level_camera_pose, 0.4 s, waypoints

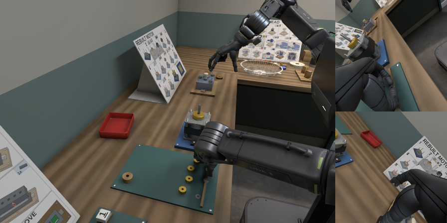R 231 309 861, 0 100 0, -100 0 10, 81, tips 13 -11 103, 20 88 105, 6 90 105, -8 34 56, -18 33 50. L 127 468 464, 0 100 0, -10 0 -100, 3, tips 15 -27 90, 15 -48 92, 6 -36 58, -8 -34 52, -17 -33 47. Base. Camera 482, 1 51 86, 100 -2 0
R558577465500600500400500510081t500500500i500500500m500500500r500500500l500500500 L532617366500600500490500400003t500500500i500500500m500500500r500500500l500500500 B500500500

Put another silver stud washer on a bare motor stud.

Ri500501500l500500499 L532615366500600500490500400000t501493497i501506496m500500497r500500497l500500497
